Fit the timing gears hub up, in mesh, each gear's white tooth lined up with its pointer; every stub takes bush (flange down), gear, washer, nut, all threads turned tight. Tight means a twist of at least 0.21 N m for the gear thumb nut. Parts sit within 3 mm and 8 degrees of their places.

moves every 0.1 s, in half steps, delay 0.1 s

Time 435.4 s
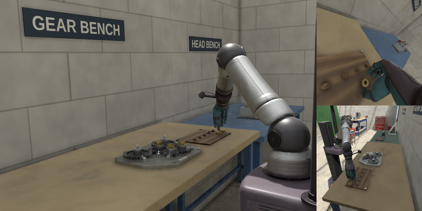C508 R572584641500600499504501600046t515517625i521577625m504577626r488577621l472580609e563499531

hold
hold
hold
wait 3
R498498496
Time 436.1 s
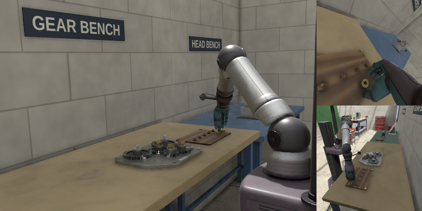C508 R573586641500600500504500600046t515517625i521577625m504577626r488577621l472580609e564500533

hold
hold
hold
hold
R502510498t500505500i500495500m500494500r500495500l500496500
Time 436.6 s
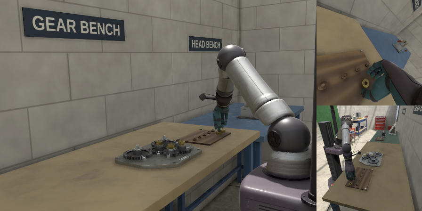C508 R572586641500600500504500600046t515517625i521577625m504577626r488577621l472580609e564500533

R504522498
R503528496t500505500i500495500m500494500r500495500l500496500e495512507
R503524496t500505500i500495500m500494500r500495500l500496500
R502514496t500504500i500495500m500494500r500495500l500495500
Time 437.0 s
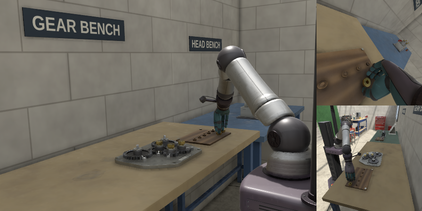C508 R573589641500600500504500600034t515522625i521572625m504570626r488572621l472575609e564501533

Rt500505500i500495500m500494500r500495500l500495500
R502502498t500505500i500495500m500494500r500495500l500495500
Rt500505500i500495500m500494500r500495500l500495500
Rt499500500i500495500m500499500r500495500l500495500
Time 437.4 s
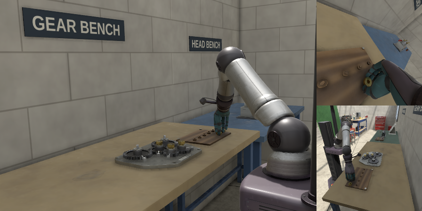C508 R573591641500600500504500600023t515526625i521565626m504564626r488565621l472569609e563502534

Rt500504499i500498500m500498499r500493500l500492500
Rt501512497i500497499m500496498
Rt501516496i499495498m500495498
hold
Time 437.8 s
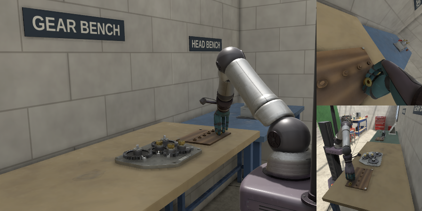C508 R573591641500600500504500600021t515527625i521564626m504563626r488558622l472561609e563502534

R500496498i500494498m501494498r500499500l501499500
R500482496
R493466493502498500500
R471454477502488500500
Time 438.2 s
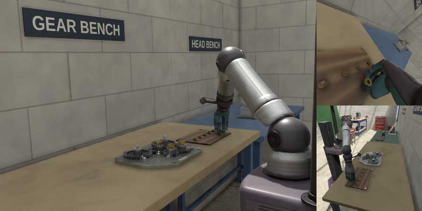C508 R573590641500600500504500600021t516528625i522563625m504564626r488557621l473559609e563502534

R445450458502476500500
R416456440500458500500
R400466425500444500500
R392474420500436500500
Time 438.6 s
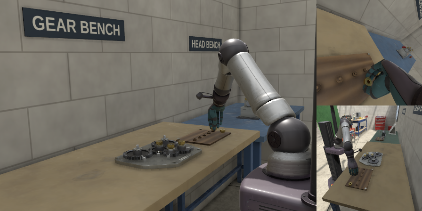C508 R563582634500600500488500599021t516528625i522563625m504564626r488557621l473559609e564495528

R389476419500432500500t501514496i499493498m500493497
R387478419500432500500t501516496
R387478417500430500500t501517495i499492498m500492497
R389478419500430502500t501518495i499491497e520482481
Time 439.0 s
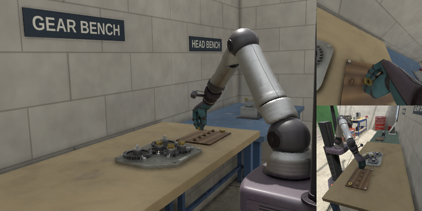C508 R544579621500600501452500587020t516528624i521563625m504563626r488557621l473559609e571487521

R389478417498430502500e512488486
R389478419498432500500
R387480419498432500500t500515496i500493498
R392480420500434500500t500517495i500492498
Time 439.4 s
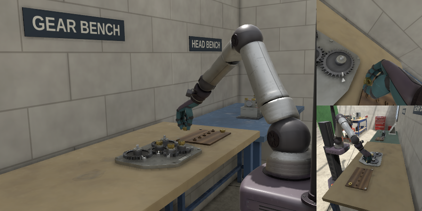C508 R526576607500600500421500561020t516529624i521563625m504563626r488557621l473559609e573485518

R396480424500440502500t500512497i500494499m501493498
R409488432500456502500t500514496i499493498m501493497
R425496445500472500500t500512497i499494498
R449506460
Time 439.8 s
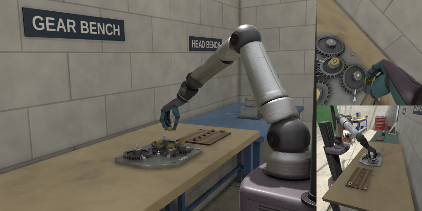C508 R509573596500600501406500533020t516528624i521563626m504564626r488557621l473559609e572485518

R469512476
R486512488498500502500
hold
hold
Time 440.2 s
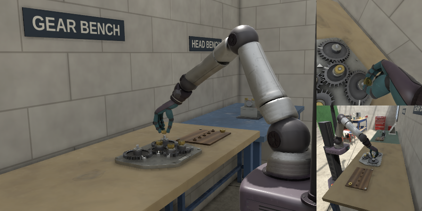C508 R503575591500600500405500530021t516528625i521563625m504563626r488557621l473559609e570485517

R502498500500500500500
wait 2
R504502498502500500500
R504506498504500500500
R504514498
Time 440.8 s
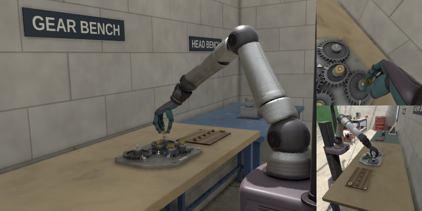C508 R503575592500600500405500530021t516528625i521563625m504563626r488557621l473559609e570485518

R502520498
R502522498
R502520500500502500500
R502512500500516500500
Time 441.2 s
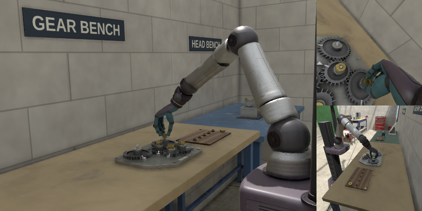C508 R503579591500600502405500530021t516528625i521563625m504563626r488557621l473559609e570486518

R500504500500534500500
R500500498502554500500t500514496i500493498
R500500500502568500500t500513497i500494499
R500498500502568502500
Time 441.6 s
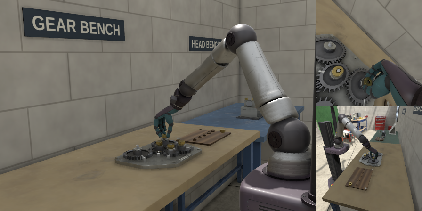C508 R503580592501600501413500549020t515528625i522563625m504564626r488557621l473559609e568484515

R500498500500558502500t501515496i499493498
R502498500500536502500t502517495m500492497
R502498500500518500500t502518494i499492497
Rt502513497i499495499m500493498
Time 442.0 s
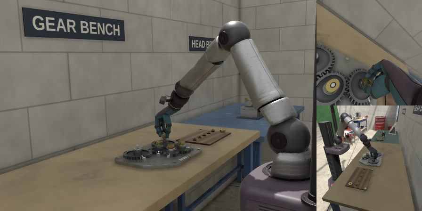C508 R503580592500600501431499573020t515528624i521563625m504564626r488557621l473559609e560482507

hold
Ri499494498
hold
hold
hold
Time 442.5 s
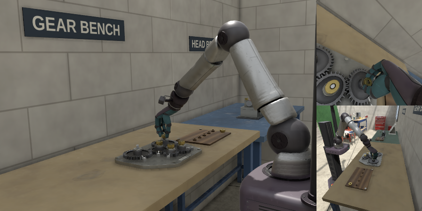C508 R503580592501600502432499574021t515528625i521563625m504564626r488557621l473559609e559482506

R504500500
R504502502
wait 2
R506502501t500510497i500495498m500495498
R506502501498500502500t500504499i500498499m500498499
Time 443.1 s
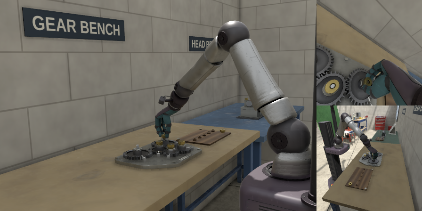C508 R503580592501600502432499573021t516528625i521564625m504563626r488557621l473559609e559483506

Rt500499500i500501500m500501500r500501500l500501500
R508502499t500497500i500503500m500503500r500504500l500504500
R511502493498500500500t500495500i500505500m500505500r500506500l500506500
R519500488t499495500i500506500m500507500r500511500l500512500
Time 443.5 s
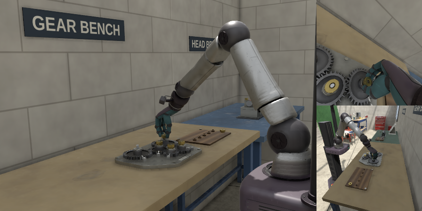C508 R503580592500600501432499573025t516526625i521566625m503565626r488558621l473561609e560483507

R529498503t499498500m500504499r500510500l500509500
R531500524t499501500
R509500537
R476500533i499496500m501499500
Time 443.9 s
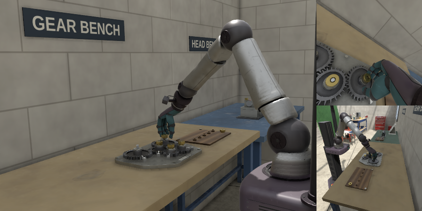C508 R507580592500600500432500573035t515523625i521575626m503571625r488570621l473572609e562482507

R446498503i500497500
R440500469
R461498442
R488498433t507506500
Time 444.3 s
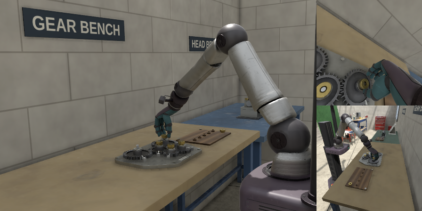C508 R502581595500600500432500574037t508518625i521570625m504570625r488570621l473572609e558484509

R523498461t507508499
R554498496t502502499
R560498533t499500500
R553500554e512508531
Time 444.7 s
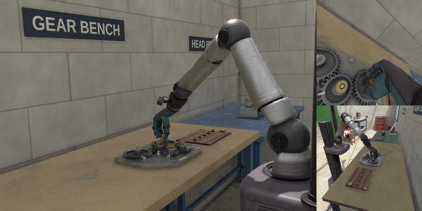C508 R502580587500600500432499573032t516525624i521570625m505573626r488573622l473572609e560481504

R516502552m499492498e488520532
R481502541i499494499
R446500504m500499500
R440498471i500499500m500501500
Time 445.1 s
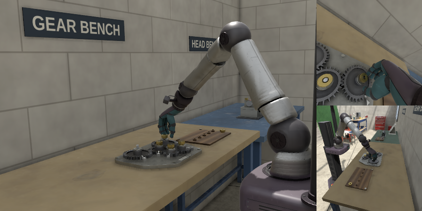C508 R506581595500600500432500573031t515524625i521570625m504569625r488571621l473572609e560483509

R463498444
R488498435t507507499
R525498461t507508499
R554498497t502502500
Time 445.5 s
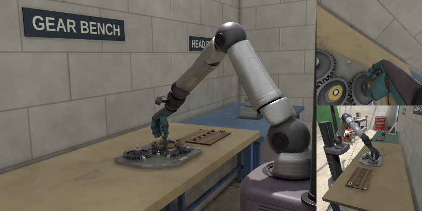C508 R499581589500600500432500573032t514522624i521569625m504570625r488571621l473572609e557483505

R560498533
R553500554t499499500m500496500
R516500552m499492499
R480502539
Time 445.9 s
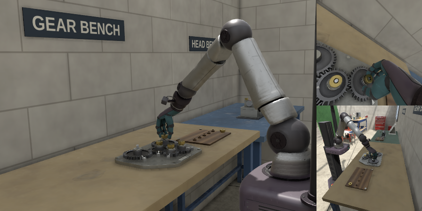C508 R506580591500600500432499573034t516524624i522575626m504573626r488571622l473572609e562482507

R448500504m500499500
R440500471m500501500
R461498446
R486500435t506507500
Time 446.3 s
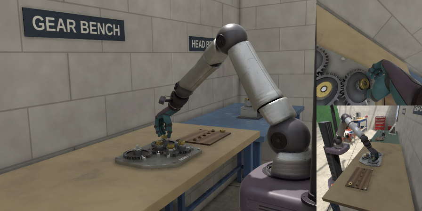C508 R502581595500600500432500573036t509518624i521569625m504569625r488571621l473572609e558484509

R525498461t505508500
R556498495t501502500
R560498533
R553500554t499499500m500496499
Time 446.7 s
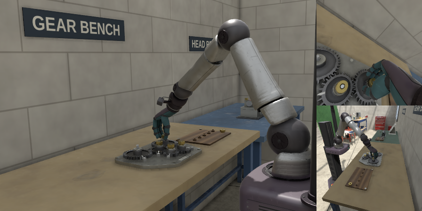C508 R502581587500600500432499573031t516525624i521569625m504573626r488574622l473572609e560481504

R517500554m500492498
R481502541
R448500504
R440500471m500501500
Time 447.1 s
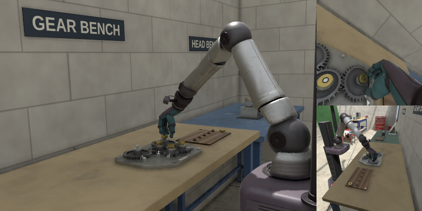C508 R506581596500600500432500573030t515524624i521570625m504569625r488571621l473572609e561483510

R461498444
R488498435t507506500
R525498461t506508499
R554498496t502502500
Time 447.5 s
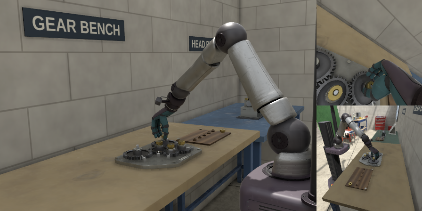C508 R499581589500600500432500573033t514522625i521569625m504570625r488571621l473572609e558483506

R560498533t499500500
R557500552t499499500m500496500e516508530
R540500544m500492499
R525502527
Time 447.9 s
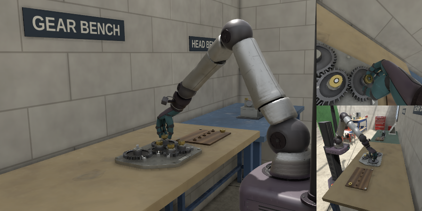C508 R506581591500600500432499573035t515524624i522575626m504573626r488571622l473572609e562482507

R509500509i499495499m500499500
Ri499499500m500501500
hold
Ri500501500
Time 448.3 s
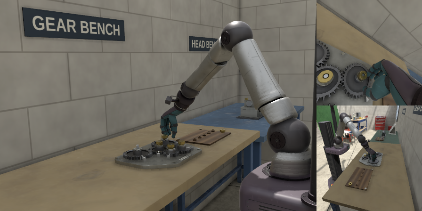C508 R509581595500600500432500573031t515524624i521569625m504570625r488571621l473572609e562482509

hold
hold
hold
R500498498
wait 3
R479498509
R457498513
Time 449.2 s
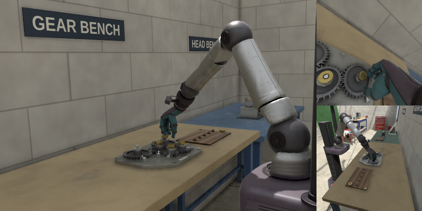C508 R509581595500600500432500573031t515524624i521570625m504570625r488571621l473572609e562482509

R439500495
R440500469
R461498444
R486498435t507507500
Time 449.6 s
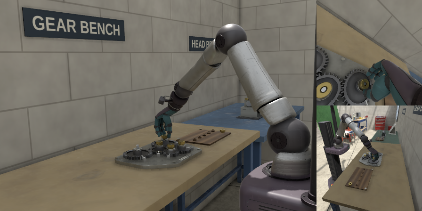C508 R502581595500600500432500574038t509517624i521570625m504570625r488571621l473572609e557484509

R525498461t506509500
R554498496t501503500
R560498533t499500500
R553500552
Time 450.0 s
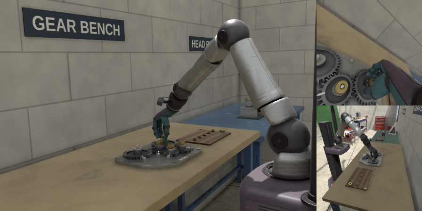C508 R502581587500600501432499573031t516525624i521570625m505573626r488573622l473572609e559481504

R516500552m499492498
R480502539i499495499
R446500506i500497500m500499500
R440500471i500499500
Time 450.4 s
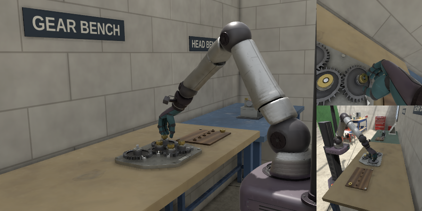C508 R506581595500600500432500573031t515524624i521570625m504569625r488571621l473572609e561483509

R461498444t502502500m500501500
R488500435t508507500
R525498461t507509499
R554498496t502502499
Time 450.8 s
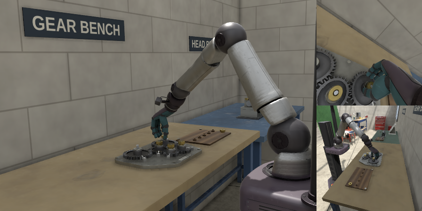C508 R499581589500600500432500573032t514522625i521569625m504570625r488571621l473572609e557483506

R560498533t499500500
R553500554
R516500552m500492499
R481502541
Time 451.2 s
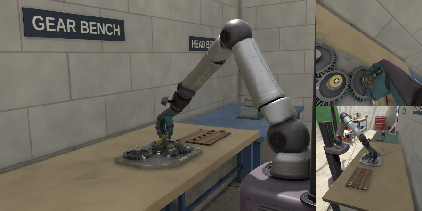C508 R506581591500600500432499573034t515524624i522574626m504572625r488571622l473572609e562482507

R446500504m500499500
R440500471m500501500
R461498444
R488500435t508507500
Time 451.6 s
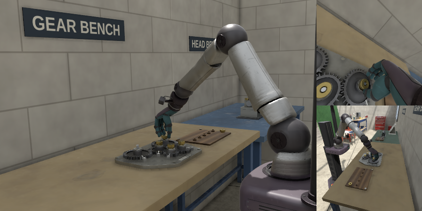C508 R502581595500600500432500574036t508518624i521570625m504569625r488571621l473572609e558484509

R525498461t507509499
R554498496t502502500
R560498533t499499500e524498517
R553500552
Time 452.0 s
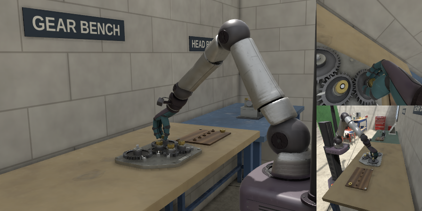C508 R502581587500600500432499573031t516525624i521569625m504573626r488573622l473572609e560481505

R516500552m499492498
R481500541m500496499
R446500506m500499500
R440500471m500501500
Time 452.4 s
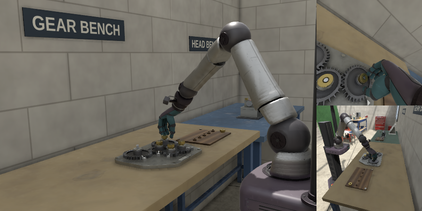C508 R506581595500600500432500573031t515524624i521570625m504569625r488571621l473572609e560484509

R461498444t502502500
R488500433t508507500
R525498461t506509499
R554498497t501502500
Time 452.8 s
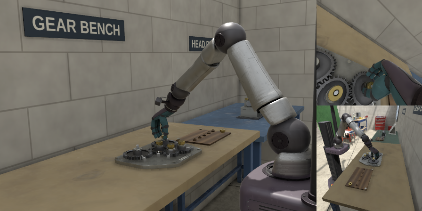C508 R499581589500600500432500573033t514522625i521569625m504570625r488571621l473572609e557483505

R560498533
R557500552m500497500
R540500544m500492499
R525502527
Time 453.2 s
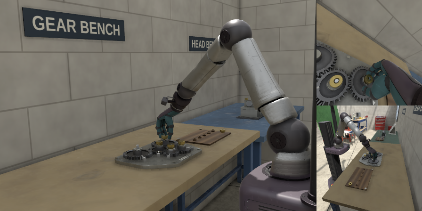C508 R506581591500600500432499573035t516524625i522575626m504573626r488571622l473572609e562482507

Ri500495500m500499500
Ri500499500m500501500
hold
Ri500501500
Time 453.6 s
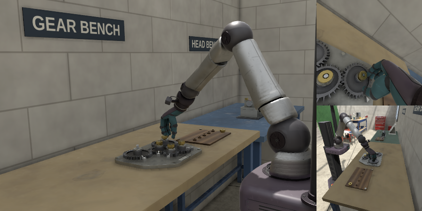C508 R509581595500600500432500573030t516524625i521569625m504570625r488571621l473572609e563483509

R488498503
R467498512
R448498504
R438500483
R450500456
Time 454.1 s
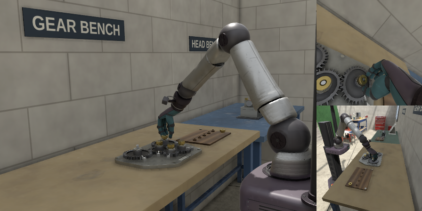C508 R505581596500600500432500573031t515524625i521569625m504570625r488571621l473572609e560484510

R472500435
R505498445t508510499
R544498477t503505499
R560498515t500501500
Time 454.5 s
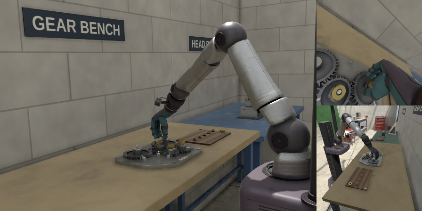C508 R499582588500600500432500573031t515523624i521569625m504570625r488571621l473572609e557483505

R560500545t499499500
R537500554r500497500
R500500552m500493498r500499500
R462500523i499495499
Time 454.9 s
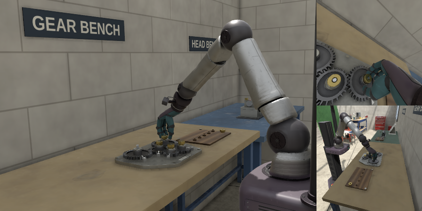C508 R506581592500600500432499573034t515524624i522574626m504571626r488570622l473572609e562482508

R440500489m500499500
R450500456m500501500
R472498435
R503498441t511508500i500501500m500501500
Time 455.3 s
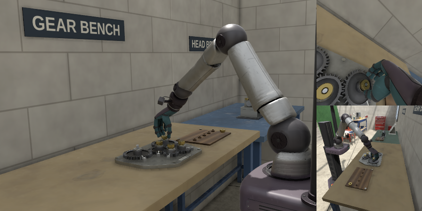C508 R501581594500600500432500573037t505518624i521569625m504569625r488570622l473572609e558484509

R542498477t505505500
R558498515t501501500
R558500545t499499500e519504526
R540500546m499494499
